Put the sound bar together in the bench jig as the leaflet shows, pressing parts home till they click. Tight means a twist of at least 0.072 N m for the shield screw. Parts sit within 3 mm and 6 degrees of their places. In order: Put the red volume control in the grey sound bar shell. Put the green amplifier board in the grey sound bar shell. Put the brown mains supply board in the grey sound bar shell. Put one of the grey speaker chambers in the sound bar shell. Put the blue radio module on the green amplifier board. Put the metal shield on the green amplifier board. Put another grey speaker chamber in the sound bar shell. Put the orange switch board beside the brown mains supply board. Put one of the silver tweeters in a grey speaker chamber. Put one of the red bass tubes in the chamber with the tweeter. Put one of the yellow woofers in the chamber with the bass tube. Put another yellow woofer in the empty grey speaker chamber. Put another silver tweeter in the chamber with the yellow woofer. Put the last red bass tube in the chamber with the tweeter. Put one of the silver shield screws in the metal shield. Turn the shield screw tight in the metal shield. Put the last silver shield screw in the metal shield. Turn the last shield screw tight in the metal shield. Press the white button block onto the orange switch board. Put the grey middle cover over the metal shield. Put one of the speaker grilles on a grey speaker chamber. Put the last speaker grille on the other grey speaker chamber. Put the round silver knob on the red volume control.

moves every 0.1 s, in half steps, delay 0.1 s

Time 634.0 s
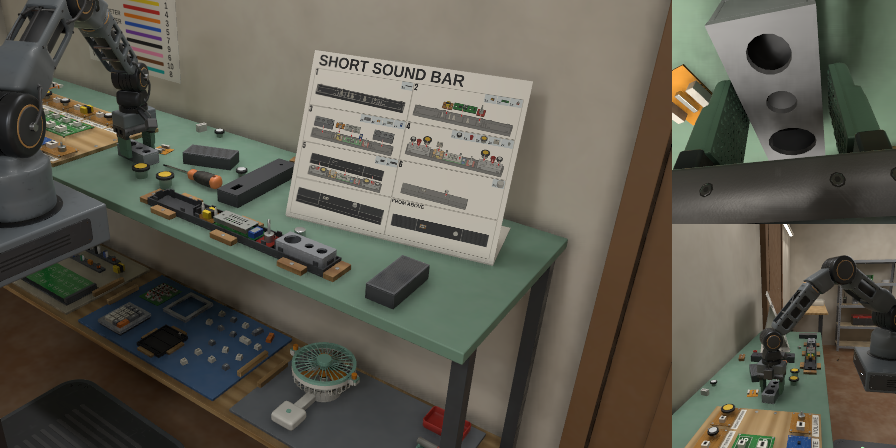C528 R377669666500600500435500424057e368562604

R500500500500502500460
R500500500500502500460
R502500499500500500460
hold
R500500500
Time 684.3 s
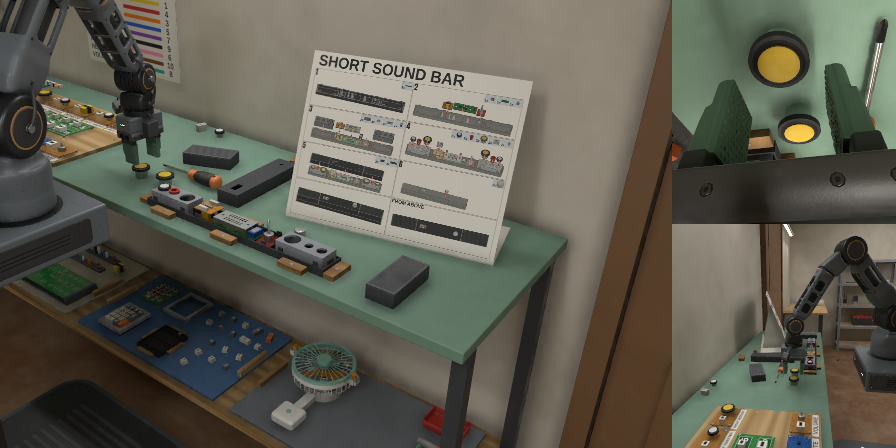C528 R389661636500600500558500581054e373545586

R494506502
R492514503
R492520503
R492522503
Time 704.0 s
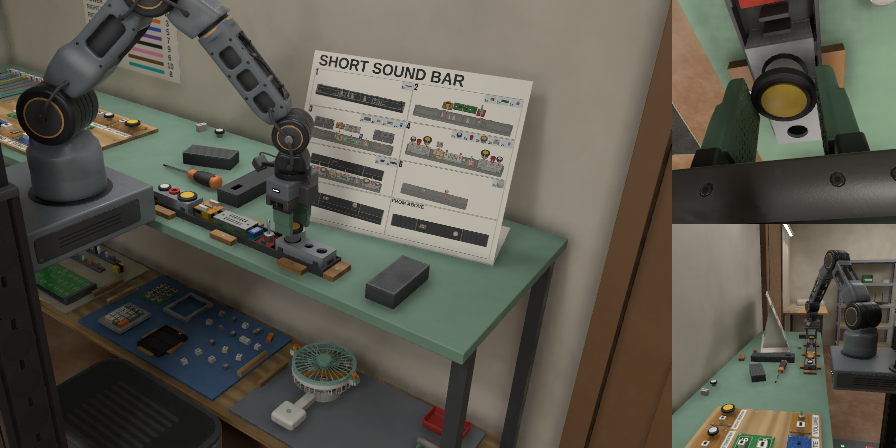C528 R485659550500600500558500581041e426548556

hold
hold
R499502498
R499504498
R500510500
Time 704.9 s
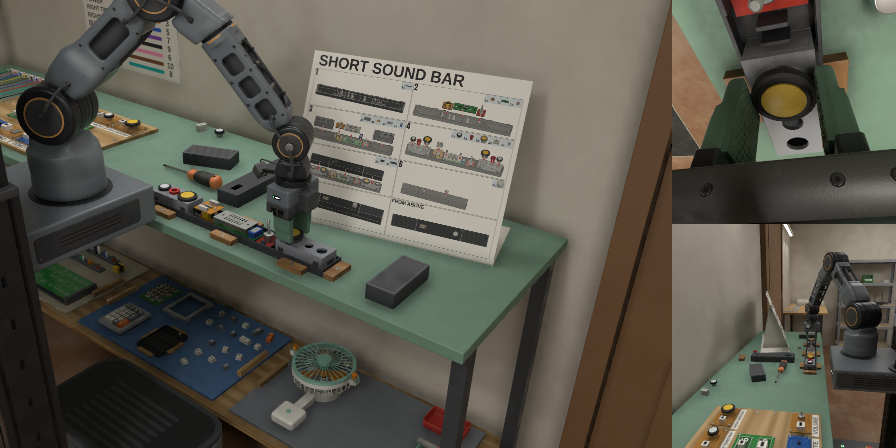C528 R485662550500600500558500581041e428550556

R500520500
R498526501
R498532501
R498532501
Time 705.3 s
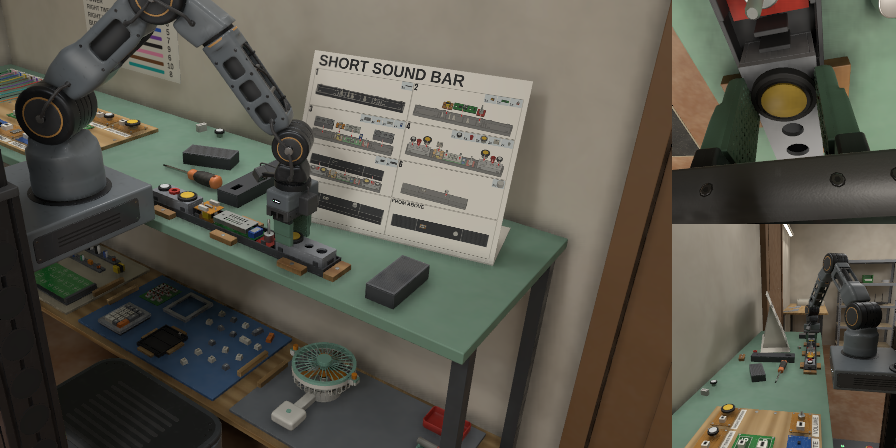C528 R485664550501600500558500581042e429551556

hold
R498524501
R498516501
R498508501
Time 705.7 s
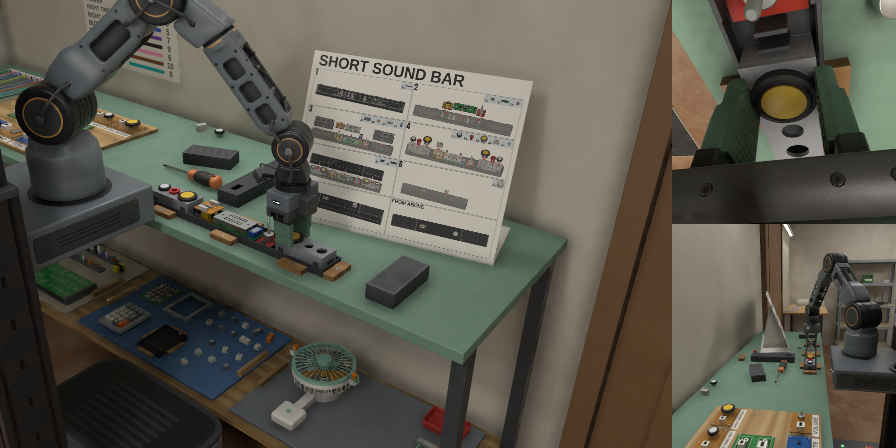C528 R485664550501600500558500581041e429551556

R498500501
R498496501
R500494500
R500494500
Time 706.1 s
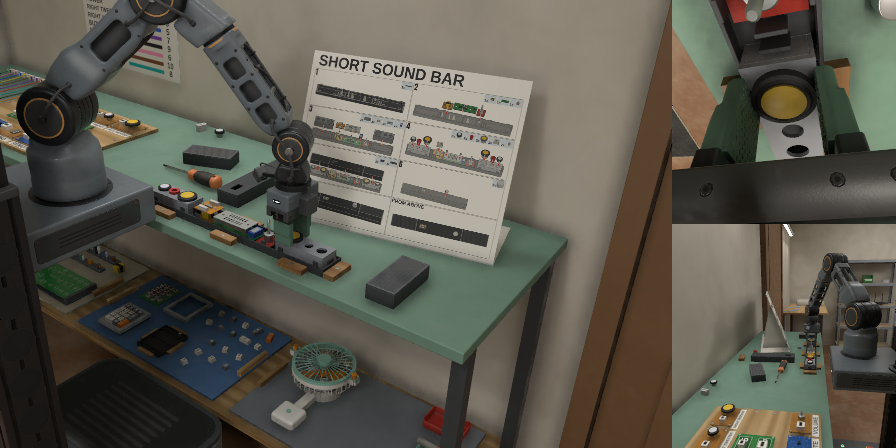C528 R485664550500600500558500581041e429551556

hold
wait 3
R502502499
R502504499
R500506500500500500510
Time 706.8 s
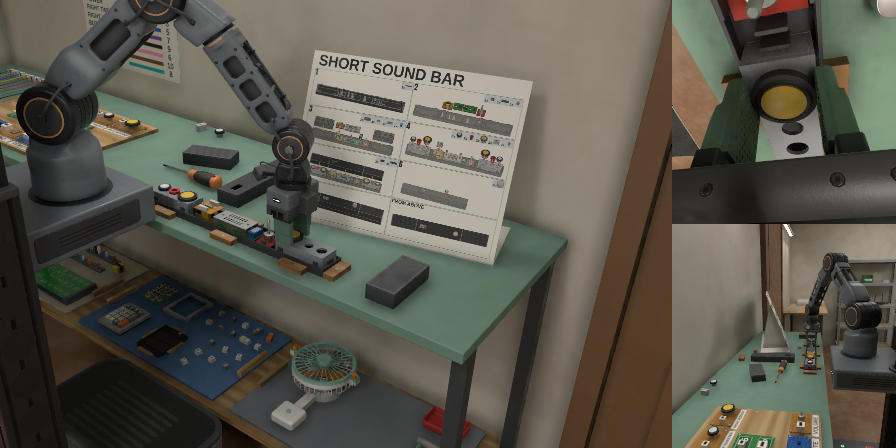C528 R485664550500600500558500581041e428551556

R500504500
hold
hold
hold
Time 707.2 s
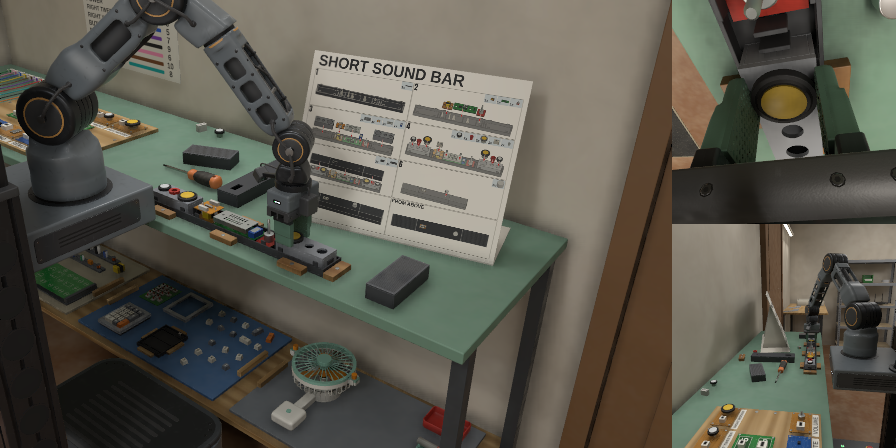C528 R485664550500600500558500581041e429551556

hold
hold
R500496500
R500492500
R500488500
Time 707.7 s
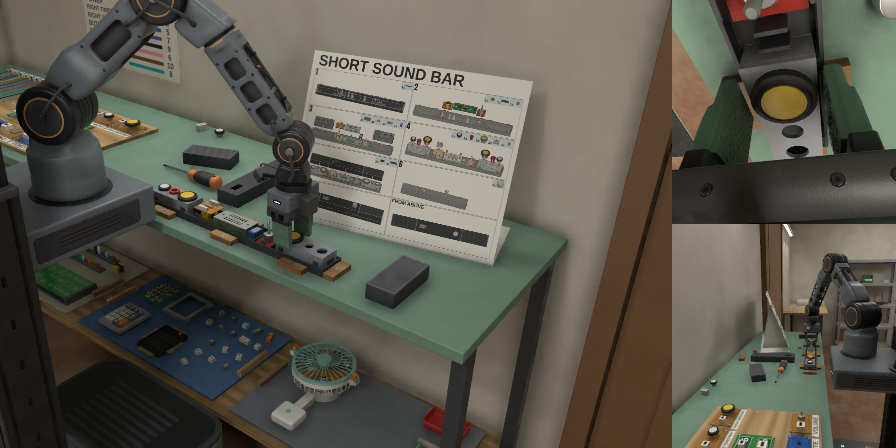C528 R485664550500600500558500581051e429551556

R500488500
R500488500
R500490500
hold
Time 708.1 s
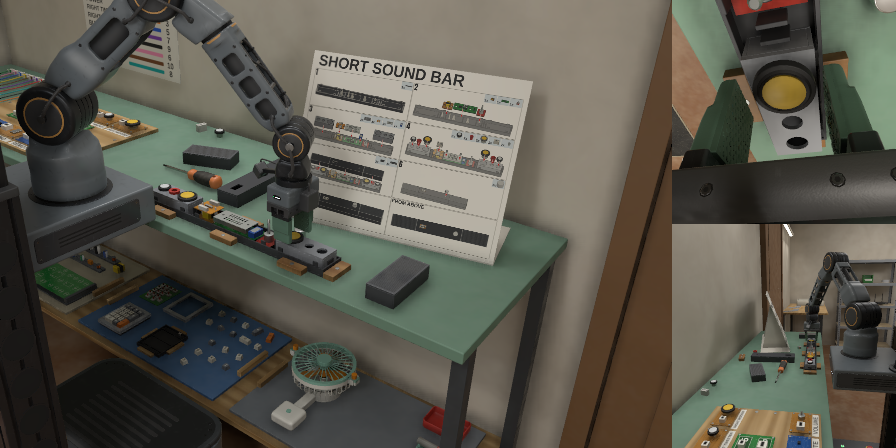C528 R485662549500600500558500581051e427550556

hold
R500500500500500500469
hold
hold
hold
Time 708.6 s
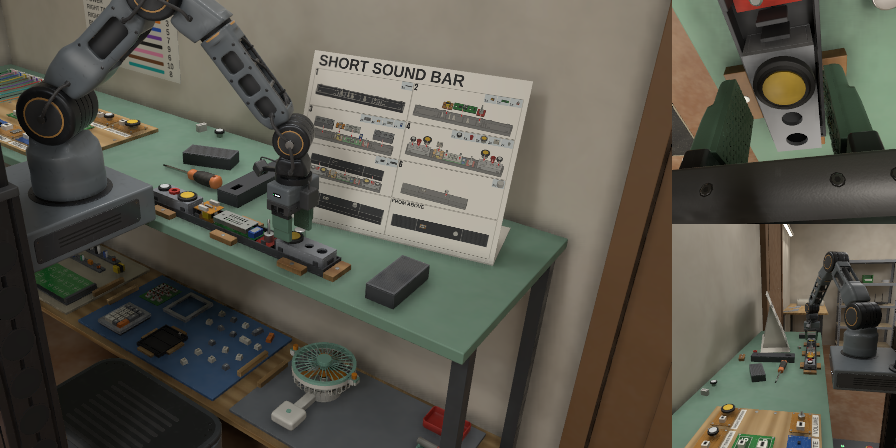C528 R485661549500600500558500581051e427549556

hold
hold
hold
hold
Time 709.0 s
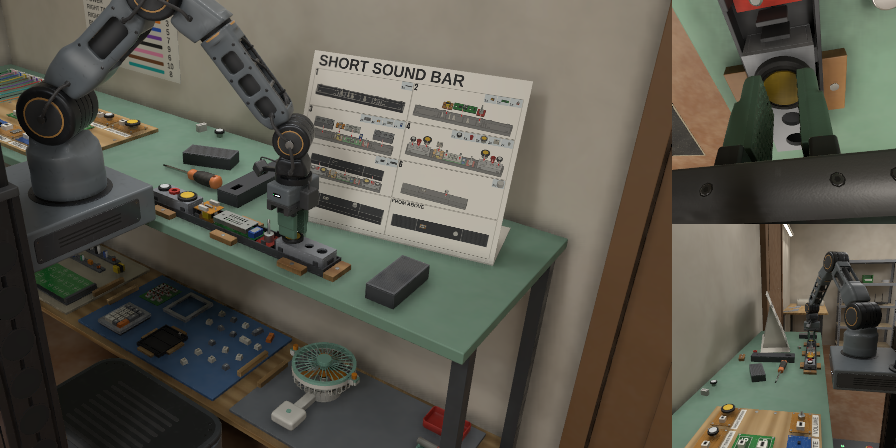C528 R485661549500600500558500581020e427549556

hold
R500504500
R500508500
R500514500
R500518500
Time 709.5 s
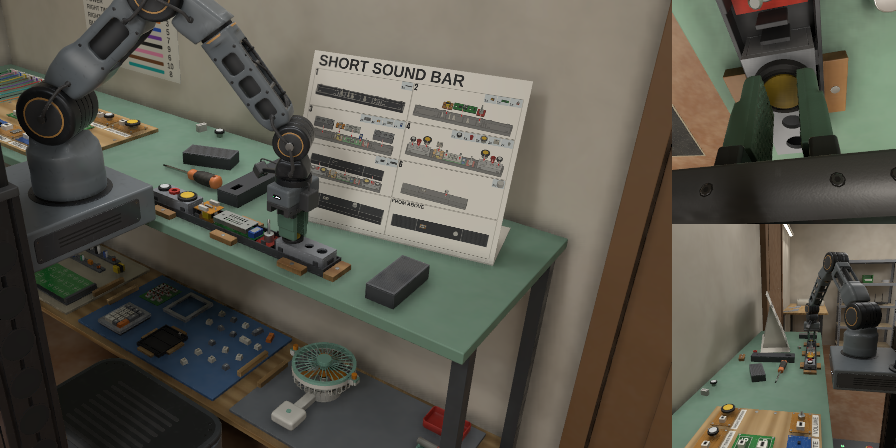C528 R485662549500600500558500581020e428550556

R500522500
R500530500
R500534500
R498536501
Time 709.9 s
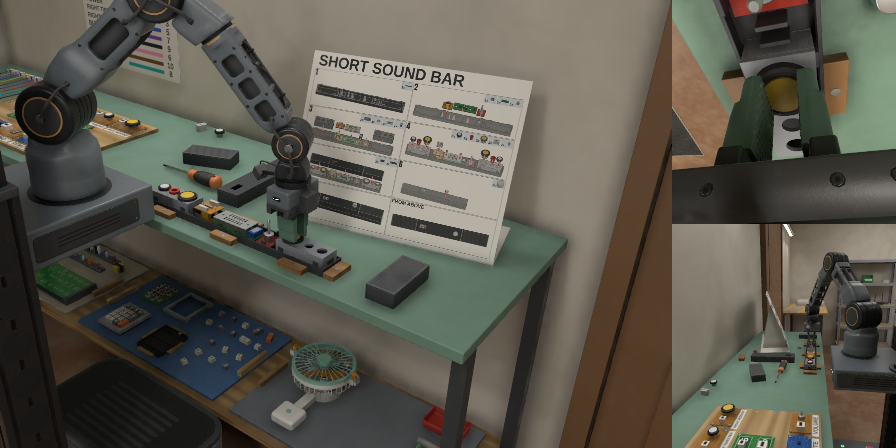C528 R485663549501600500558499581020e428550556

R501530502
R501524502
R501510502
R501498502
R500492500
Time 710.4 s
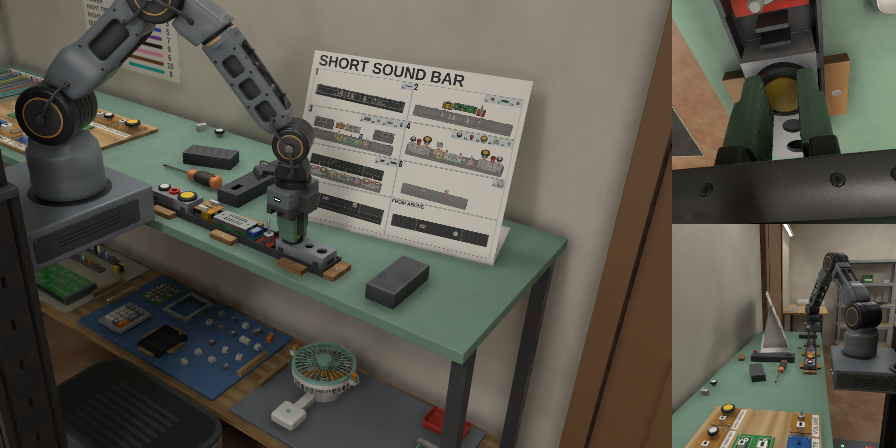C528 R485663549500600500558500581020e428551556

R500486500500500500531
hold
hold
hold
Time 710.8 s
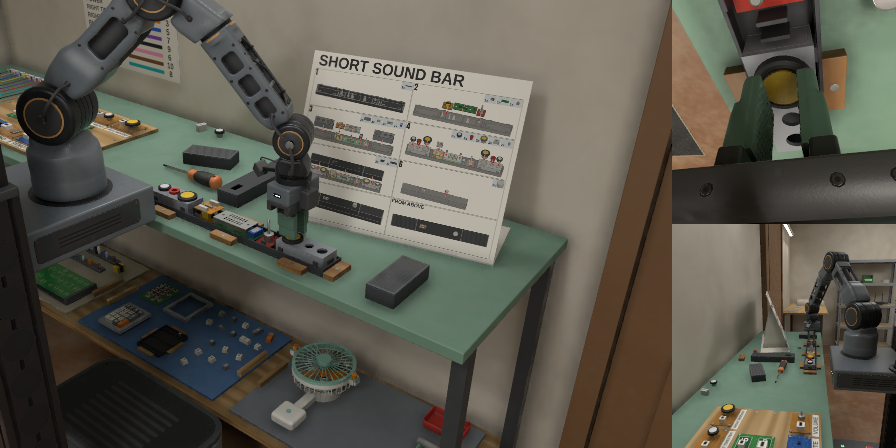C528 R485661549500600500558500581020e427550556

hold
hold
hold
hold
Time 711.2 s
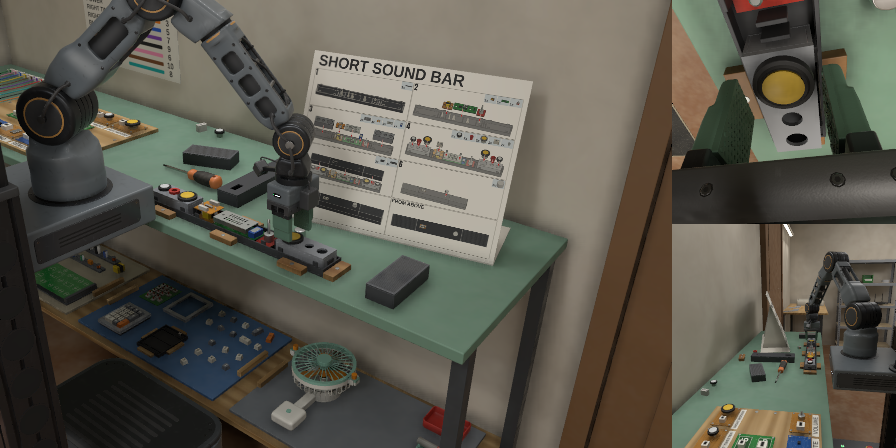C528 R485661550500600500558500581050e427549556

hold
R500502500
R500506500
R500510500
R500512500
R500512500
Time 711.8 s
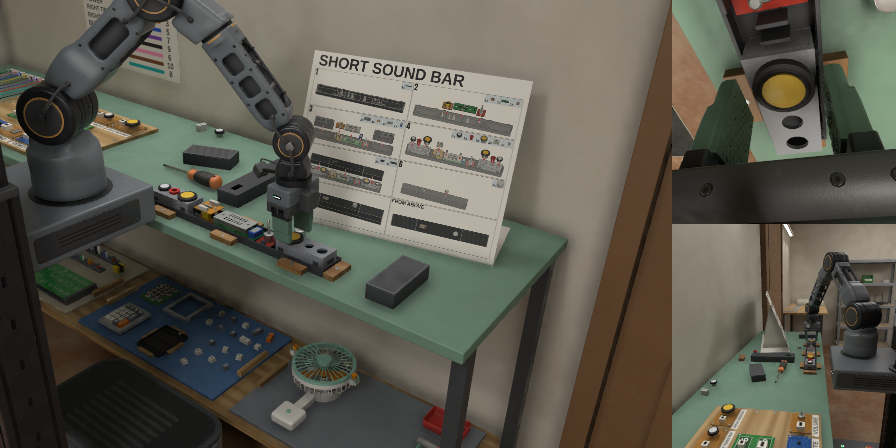C528 R485662549500600500558500581051e428550556

R500508500
R500504500
hold
R500500500500500500460
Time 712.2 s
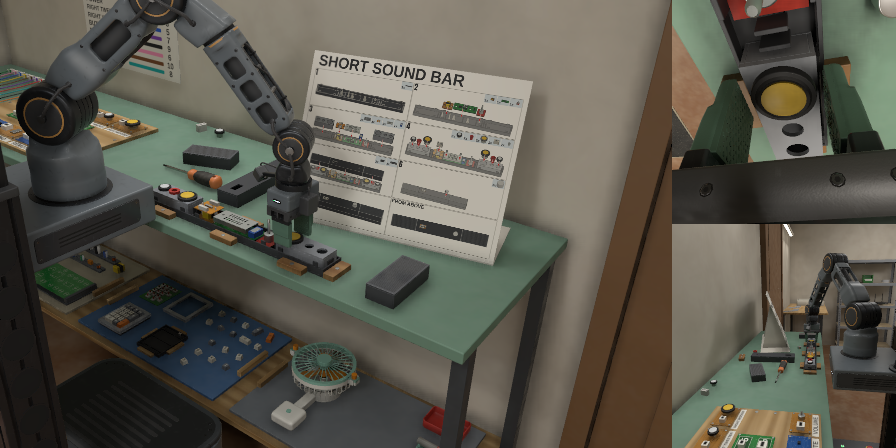C528 R485664549500600500558500581051e429551556

R500500500500500500460
R500500500500500500460
hold
R500500500500500500460
R500500500500500500490
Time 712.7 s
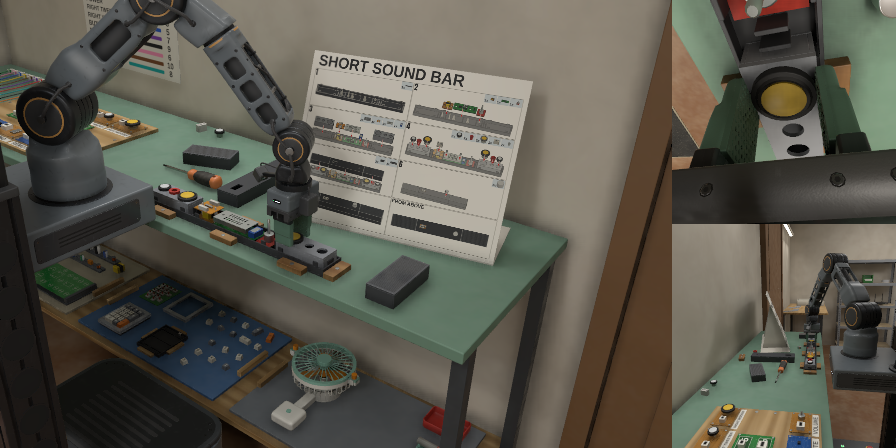C528 R485664549500600500558500581042e429551556

R500500500500500500490
R500498500500500500490
hold
R500496500
R500496500
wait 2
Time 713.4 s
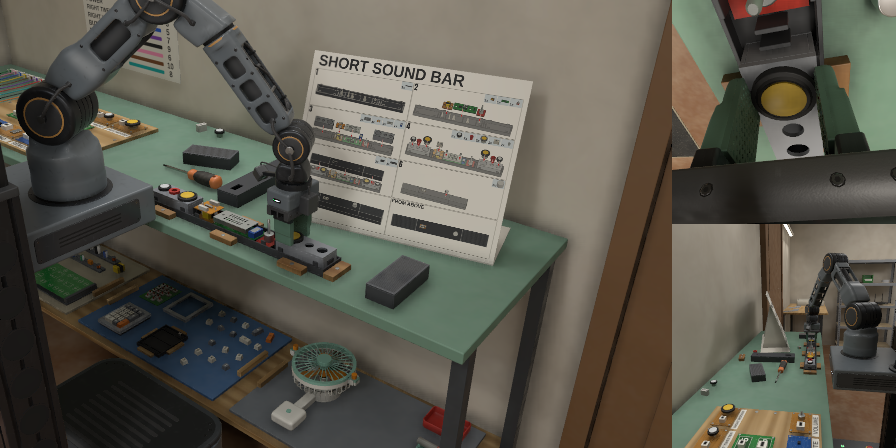C528 R485664549500600500558500581041e428551556

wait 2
R500500500
R498502501
hold
R498502501
R500502500500500500510
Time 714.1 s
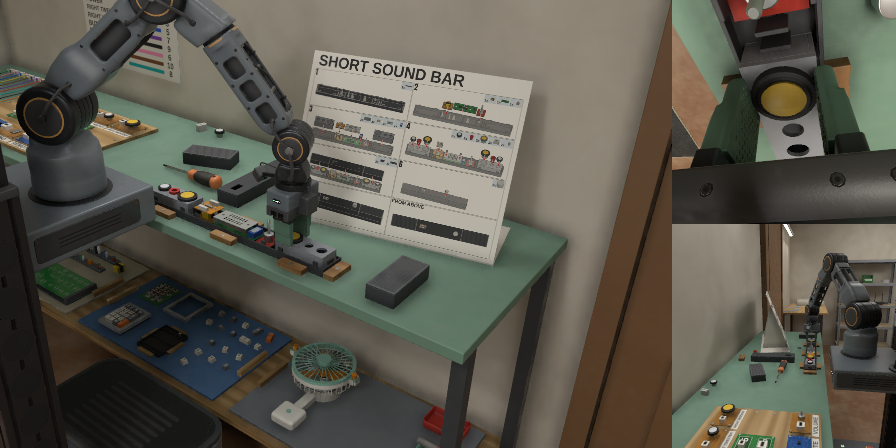C528 R485664550500600500558500581041e429551556

hold
hold
hold
hold
hold
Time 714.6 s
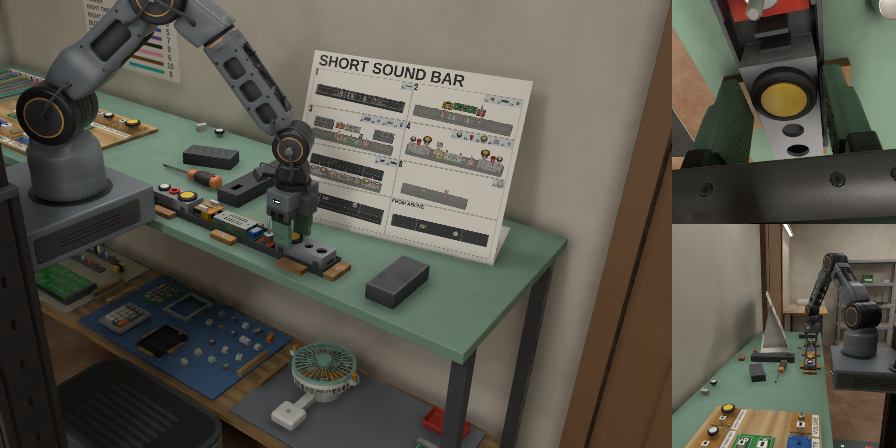C528 R485664550500600500558500581051e429551556

hold
R500494500
R500486500
R500478500
R500476500
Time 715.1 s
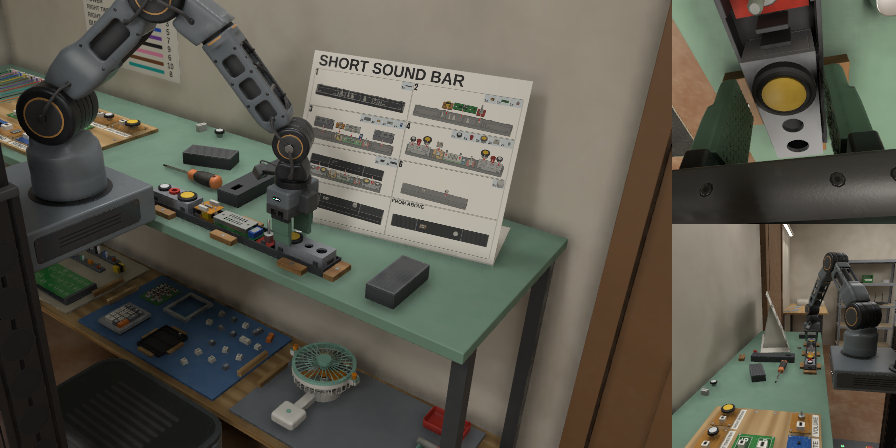C528 R485663550500600500558500581051e428550556

R500478500
R500484500
R500490500
hold
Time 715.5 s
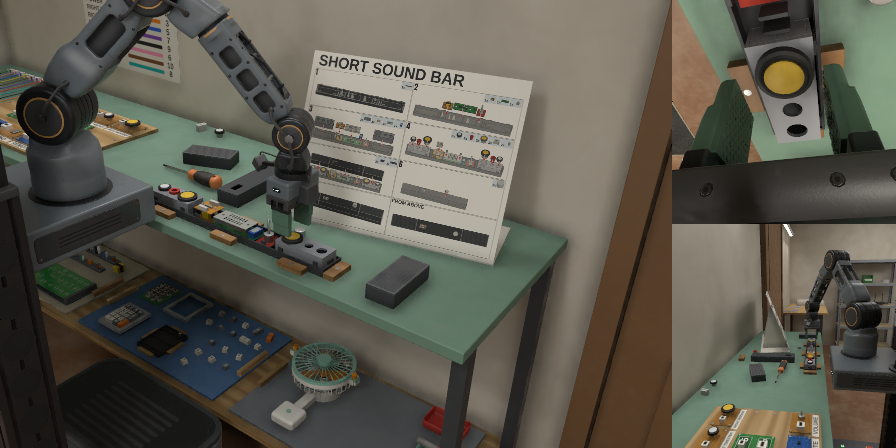C528 R485658550500600500558500581051e426548556

hold
hold
R496496511500504500500
R490492526500506500487
R480488546500510500500
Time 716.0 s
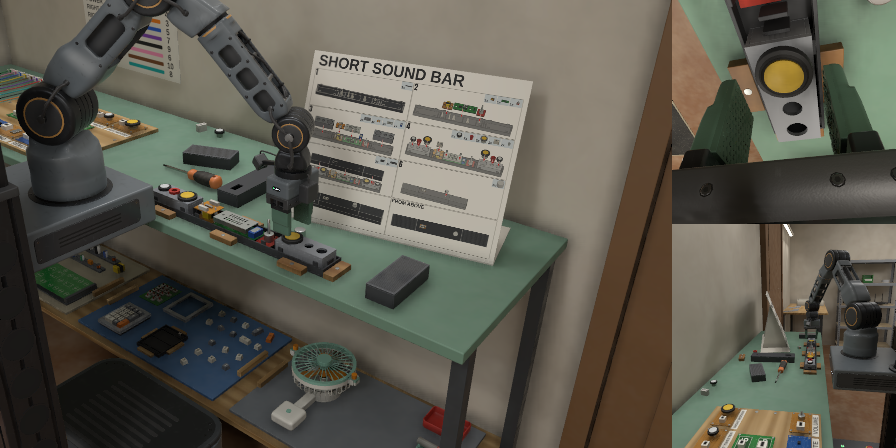C528 R485658550500600500558500581051e425547557

R475486565500516500500
R467488585500520500500
R461490599500524500500
R458492605500526500500
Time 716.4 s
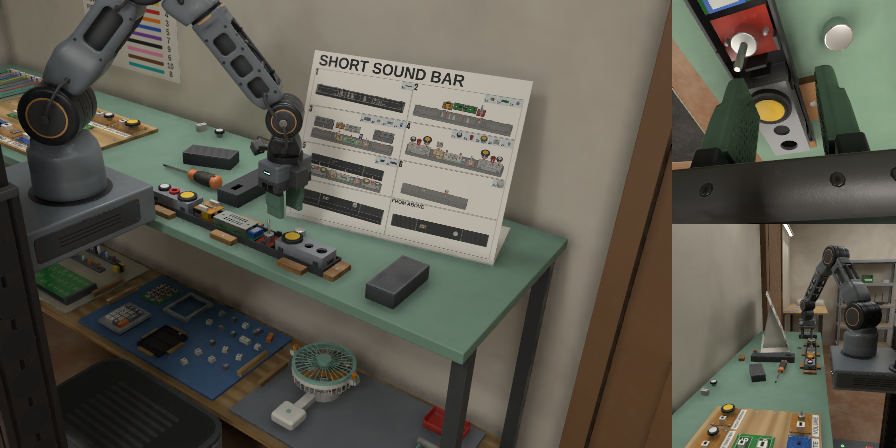C528 R479655564500600500567500574038e421544563

R460496604500524500500
R460498604501524502500
R460498604501526502500
R458500605500526500500
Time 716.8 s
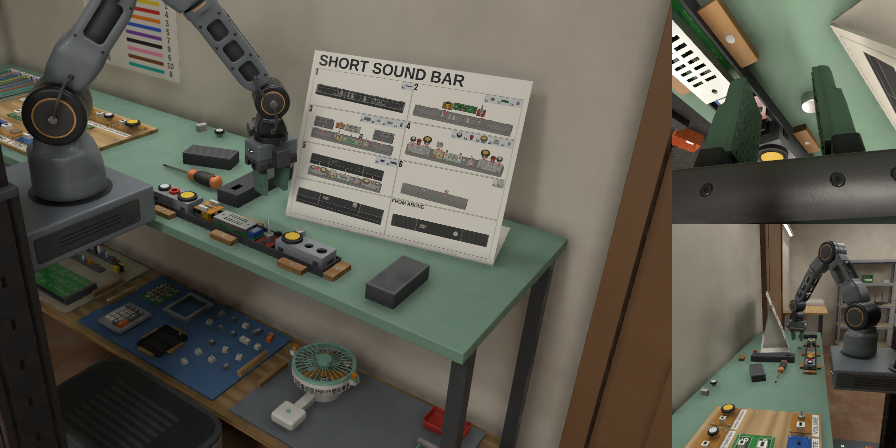C528 R470654586500600500580500560038e415541573

R458500605500524500500
R459502606500524500500
R461502605503526500500
R461502605503526500500
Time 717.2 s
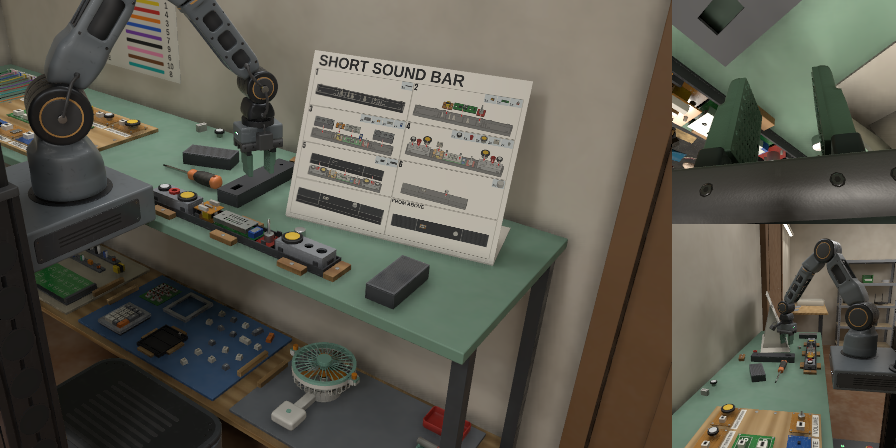C528 R461654608500600499590500544038e411540582

R461502605500526500500
R459504606500524500500
R459504606501524502500
R461504605501526502500
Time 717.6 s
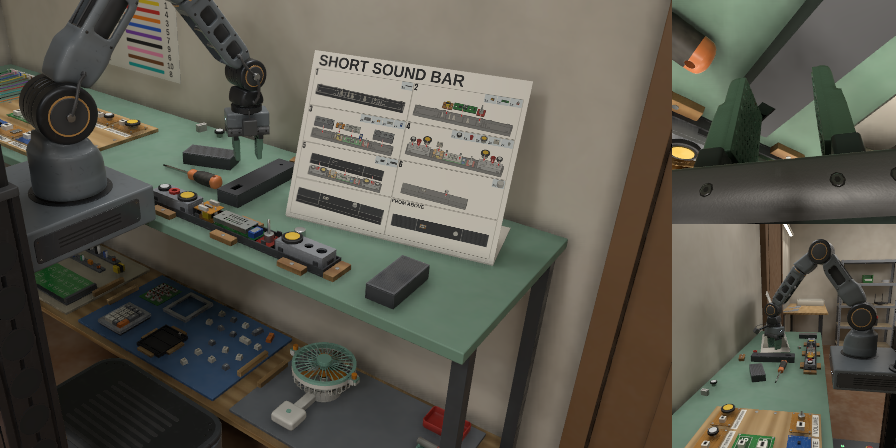C528 R452655631500600499596500526038e408543593

R461504605502526499500
R458506605502524499500
R459506606500524500500
R461506605501526502500
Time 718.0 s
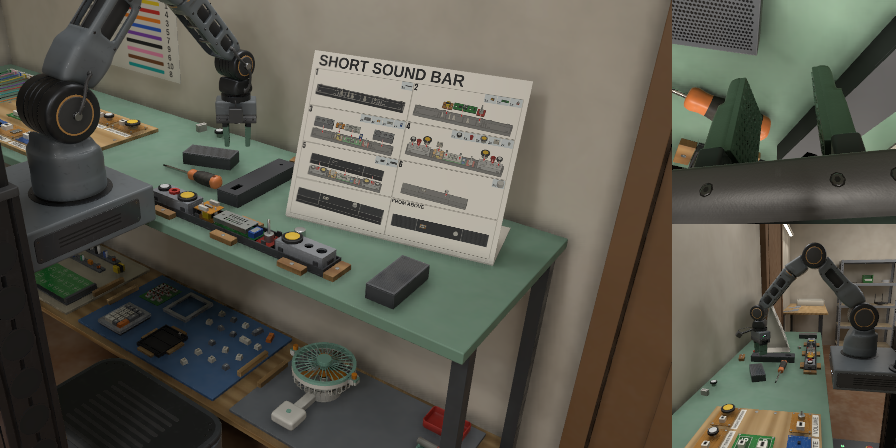C528 R443655653501600500600499508038e405548604

R461506605503526500500
R460508604502524499500
R461510605500524500500
R462512604500526500500
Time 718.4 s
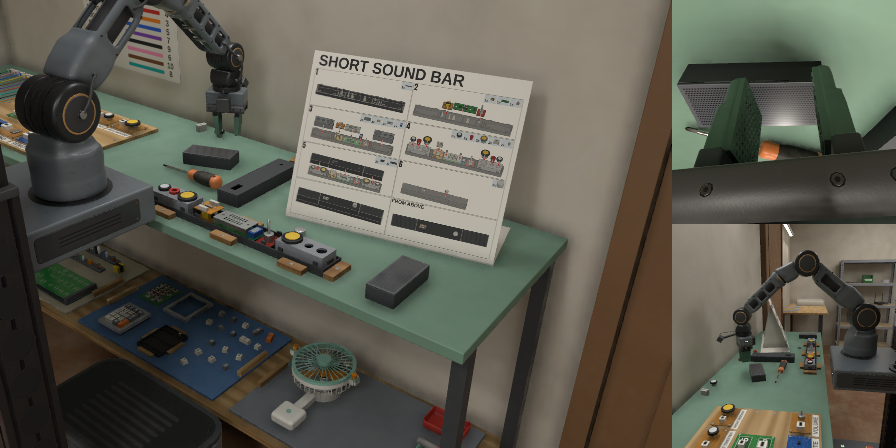C528 R435656673500600500600500491038e402556616

R463514601502526499500
R464518590503522500500
R471518576501518502500
R481516553500512500500
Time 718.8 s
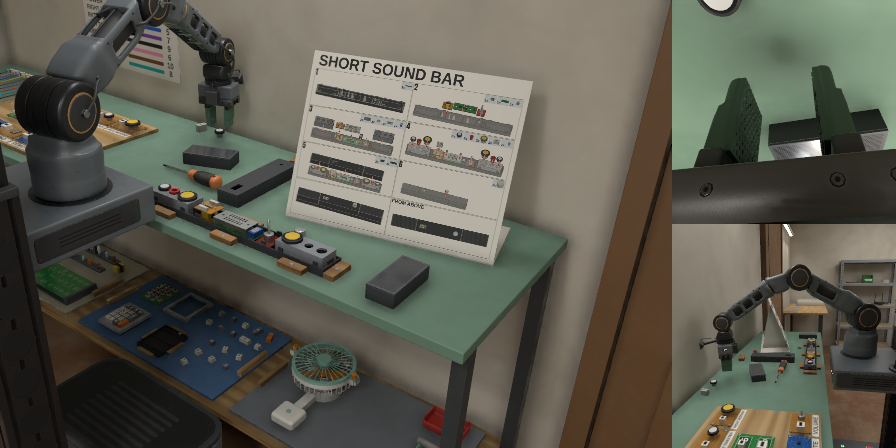C528 R425660697500600500596500471038e399570627

R488512533502508499500
R496506514
R501500504
hold
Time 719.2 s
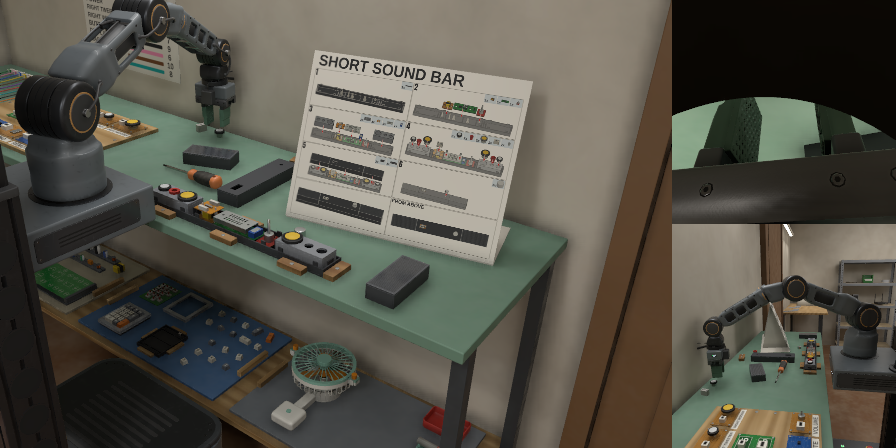C528 R422662705500600500593500464038e398578632

hold
R498504501
R498510504
R497518505
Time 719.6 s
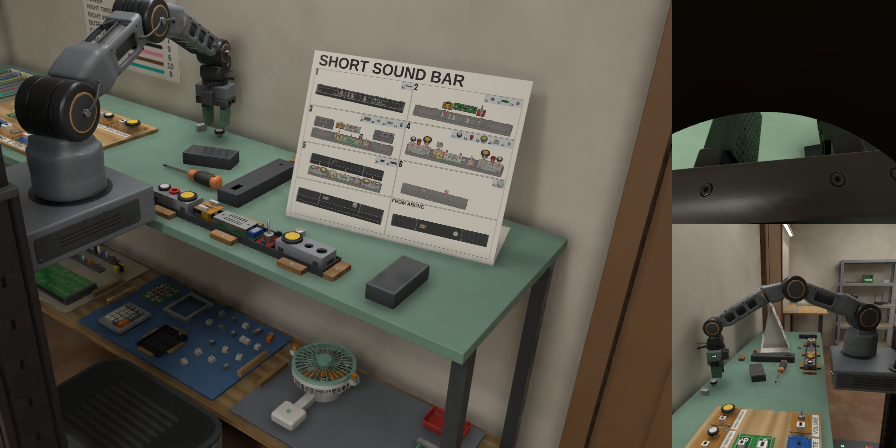C528 R422663706500600500594500465038e398578632

R497524505
R497524505
R498524504
R500518503
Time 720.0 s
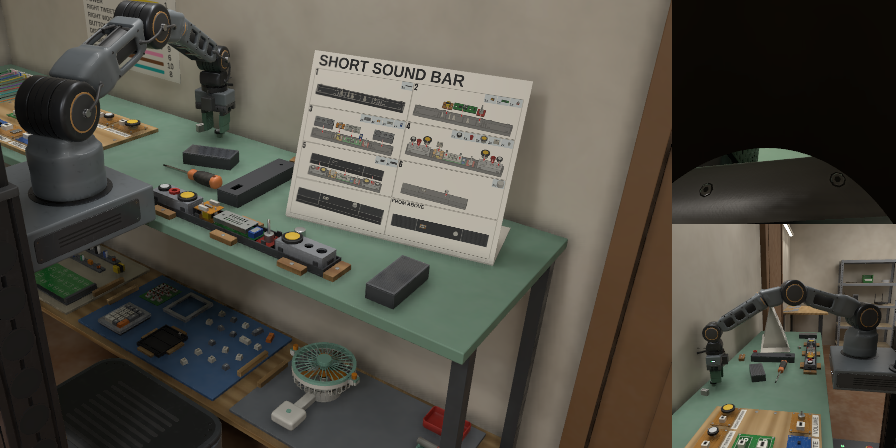C528 R421668707500600500594500465038e398582633

R498512501
hold
R500500500
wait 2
R500500500500500500462
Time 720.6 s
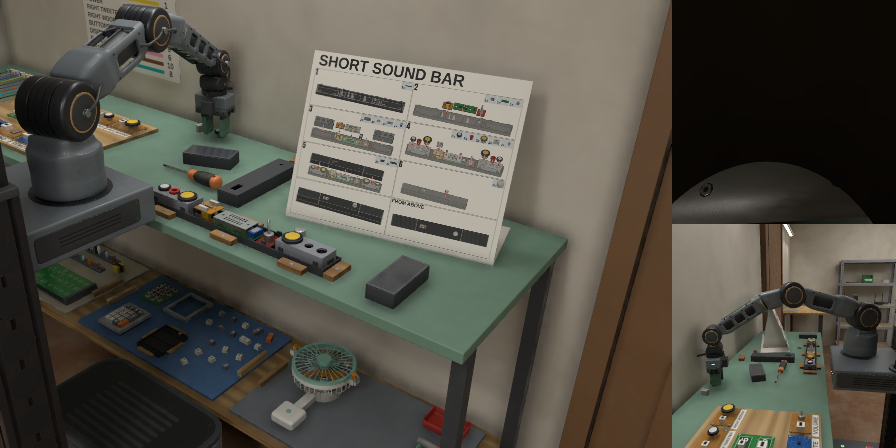C528 R421670707500600500594500465038e398584634

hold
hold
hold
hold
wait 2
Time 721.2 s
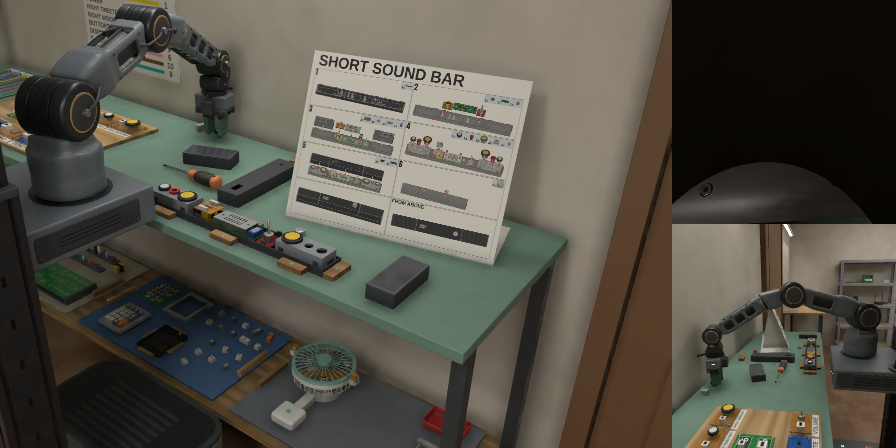C528 R421670707500600500594500465027e398584634

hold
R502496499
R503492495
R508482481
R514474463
